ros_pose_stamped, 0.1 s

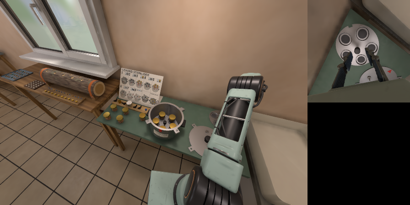R 559 -388 95, -1 0 -100, -83 -55 1, 49. Base. Camera 1 143 725, 70 7 -71, 11 -99 0
pose: {position: {x: 0.5589, y: -0.3883, z: 0.0948}, orientation: {x: 0.881, y: -0.472, z: -0.004, w: 0.001}}
gripper: {position: 0.0495}
base: {forward: 0.0000, left: 0.0000, turn_left: 0.000}

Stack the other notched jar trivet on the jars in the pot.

pose: {position: {x: 0.5587, y: -0.3882, z: 0.0894}, orientation: {x: 0.881, y: -0.473, z: 0.000, w: 0.000}}
base: {forward: 0.0000, left: 0.0002, turn_left: 0.000}
